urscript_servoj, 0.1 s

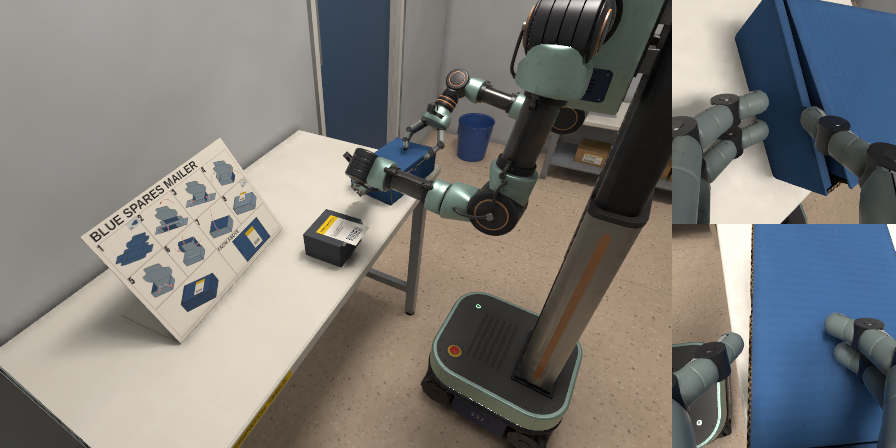R joints -6 -5 105 41 -88 6, 426 -49 104, 17 71 -68, 98 -13 12, 60, tips 0 -37 146, 12 36 147, -12 44 147. L joints -1 9 95 53 -73 69, 486 134 77, 32 -67 -67, -40 -74 54, 22, tips 0 21 146, 12 -19 146, -12 -18 146. Torso joints 810. Base. Camera -32 981 750, 47 -60 -64, -82 -57 -6
servoj([-0.0966, -0.0802, 1.8405, 0.7184, -1.5303, 0.1088]) # right
rq_move(134) # right
set_thumb([0.000, -0.037, 0.146]) # right
set_index([0.012, 0.036, 0.147]) # right
set_middle([-0.012, 0.044, 0.147]) # right
servoj([-0.0234, 0.1637, 1.6661, 0.9245, -1.2810, 1.2010]) # left
rq_move(210) # left
set_thumb([0.000, 0.021, 0.146]) # left
set_index([0.012, -0.019, 0.146]) # left
set_middle([-0.012, -0.018, 0.146]) # left
set_torso([0.810])
set_base([0.000, 0.000, 0.0000])

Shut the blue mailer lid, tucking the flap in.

servoj([-0.0923, -0.0795, 1.8348, 0.7168, -1.5388, 0.1156]) # right
set_thumb([0.000, -0.039, 0.146]) # right
set_index([0.012, 0.038, 0.147]) # right
set_middle([-0.012, 0.036, 0.147]) # right
servoj([-0.0232, 0.1560, 1.6567, 0.9071, -1.2795, 1.1960]) # left
rq_move(218) # left
set_thumb([0.000, 0.017, 0.146]) # left
set_index([0.012, -0.018, 0.146]) # left
set_middle([-0.012, -0.019, 0.146]) # left
set_base([0.000, 0.000, -0.0001])
